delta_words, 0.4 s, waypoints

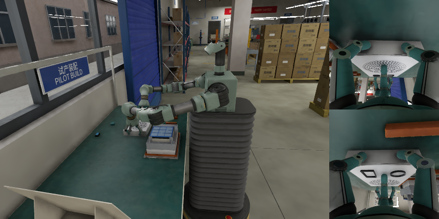R -202 685 1586, -8 90 -43, 77 -22 -60, 72, tips 0 -52 146, 43 15 146, -29 17 144. L -238 686 1352, 6 90 43, -91 22 -34, 74, tips 0 52 146, 45 -16 146, -31 -18 144. Base. Camera 1545, -1 36 93, 100 3 0

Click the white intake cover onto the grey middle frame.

R up 23 near 13 tipnear 1 ccw 2 close 11t500509500i493506500m493504502 L right 6 up 23 away 11 tipaway 1 cw 1 close 13t500492500i491496501m494497502 B500500500
